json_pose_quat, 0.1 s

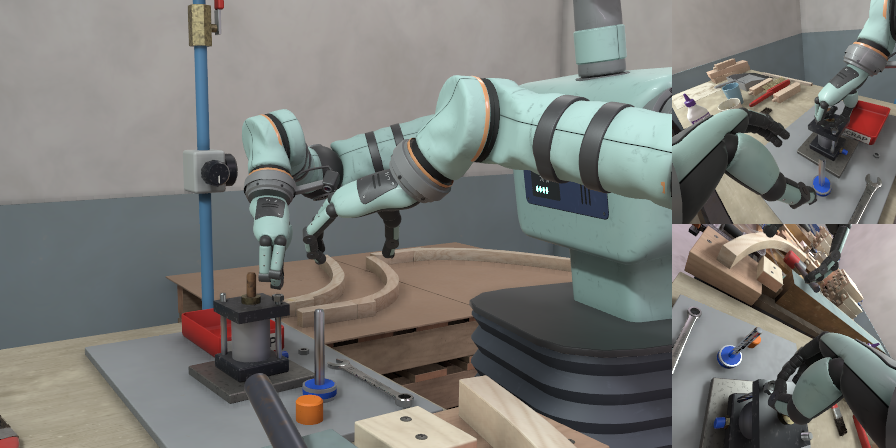R 503 -3 129, 0 0 -100, 34 94 0, 0, tips 15 33 91, 16 43 91, 5 37 62. L 449 130 200, -11 -56 -82, -98 20 0, 60, tips 12 -3 105, 20 -75 105, 6 -76 105. Base. Camera 705 865 346, -30 -94 -15, -95 31 0
{"right": {"position": [0.503, -0.003, 0.129], "rotation": [0.000, 0.174, 0.985, 0.000], "gripper": 0.000, "thumb": [0.015, 0.033, 0.091], "index": [0.016, 0.043, 0.091], "middle": [0.005, 0.037, 0.062]}, "left": {"position": [0.449, 0.130, 0.200], "rotation": [0.232, 0.604, -0.739, 0.191], "gripper": 0.060, "thumb": [0.012, -0.003, 0.105], "index": [0.020, -0.075, 0.105], "middle": [0.006, -0.076, 0.105]}, "base": [0.000, 0.000, 0.000]}

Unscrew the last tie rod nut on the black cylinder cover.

{"right": {"position": [0.502, -0.003, 0.129], "gripper": 0.005, "thumb": [0.015, 0.025, 0.091], "index": [0.015, 0.054, 0.092]}, "left": {"thumb": [0.012, -0.002, 0.105]}}
